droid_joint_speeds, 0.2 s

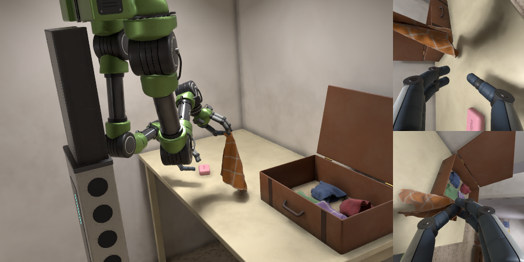R joints -58 18 100 -21 -111 96, 463 93 301, 66 -54 -53, 26 -50 83, 0, tips 0 -5 146, 12 2 147, -12 1 147. L joints 42 -16 106 22 -99 -82, 377 271 116, 57 -67 -48, -47 21 -86, 31, tips 0 24 145, 12 -24 146, -12 -24 146. Torso joints 731. Base. Camera -268 -1254 815, 38 87 -31, 90 -43 -9

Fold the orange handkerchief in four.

[0.00, 0.00, 0.00, 0.00, 0.00, 0.00, 1.00, 0.000, 0.000, 0.000, 0.000, 0.000, 0.000, 0.000, 0.000, 0.000, 0.02, 0.00, -0.15, 0.35, -0.14, 0.49, 0.74, 0.000, 0.032, 0.014, 0.000, -0.024, 0.009, 0.000, -0.024, 0.009, 0.000, 0.000, 0.000, 0.00]
